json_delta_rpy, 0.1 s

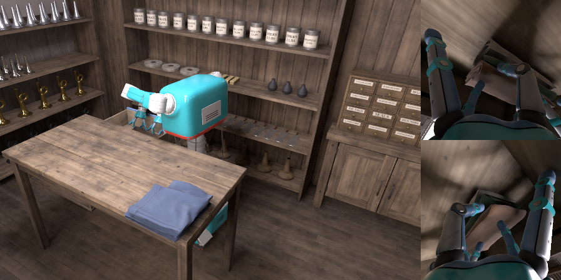R 310 66 701, -6 46 -88, 5 89 46, 36, tips 0 -24 123, 90 0 114, 0 25 123, -90 0 114. L 473 97 703, -5 46 -89, -5 -89 -46, 36, tips 0 24 123, 91 0 113, 0 -25 122, -91 0 113. Base. Camera -1118 1395 1774, 50 -70 -50, -80 -60 3

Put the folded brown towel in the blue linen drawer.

{"right": {"position": {"x": 0.8, "y": -0.1, "z": 0.7}, "grip": 0.37, "thumb": {"thumb_x": 0.0, "thumb_y": 2.2, "thumb_z": 0.3}, "middle": {"middle_x": 0.0, "middle_y": -1.4, "middle_z": -0.2}}, "left": {"position": {"x": 0.3, "y": 0.1, "z": 0.6}, "grip": 0.37, "thumb": {"thumb_x": 0.0, "thumb_y": -1.1, "thumb_z": 0.7}, "middle": {"middle_x": 0.0, "middle_y": 1.7, "middle_z": -0.2}, "ring": {"ring_x": -0.5, "ring_y": 0.0, "ring_z": -1.0}}}
